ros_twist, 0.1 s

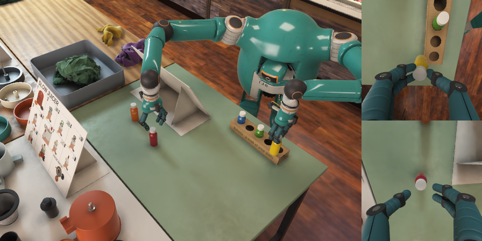R 535 -444 131, -1 0 -100, -85 53 1, 43, tips 0 -31 145, 12 29 146, -12 29 146. L 476 58 165, -1 0 -100, -84 55 1, 18, tips 0 16 145, 12 -19 146, -12 -18 146. Base. Camera 1381 -54 1052, -68 -22 -70, -31 95 1

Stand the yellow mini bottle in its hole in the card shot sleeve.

right_twist: {linear: {x: 0.000, y: 0.006, z: 0.001}, angular: {x: 0.00, y: 0.00, z: 0.00}}
right_gripper: {position: 0.044}
right_thumb: {thumb_x: 0.000, thumb_y: 0.000, thumb_z: 0.000}
right_index: {index_x: 0.000, index_y: 0.000, index_z: 0.000}
right_middle: {middle_x: 0.000, middle_y: 0.000, middle_z: 0.000}
left_twist: {linear: {x: 0.000, y: 0.000, z: 0.000}, angular: {x: 0.00, y: 0.00, z: 0.00}}
left_gripper: {position: 0.003}
left_thumb: {thumb_x: 0.000, thumb_y: 0.000, thumb_z: 0.000}
left_index: {index_x: 0.000, index_y: 0.000, index_z: 0.000}
left_middle: {middle_x: 0.000, middle_y: 0.000, middle_z: 0.000}
cmd_vel: {linear: {x: 0.000, y: 0.000}, angular: {z: 0.00}}
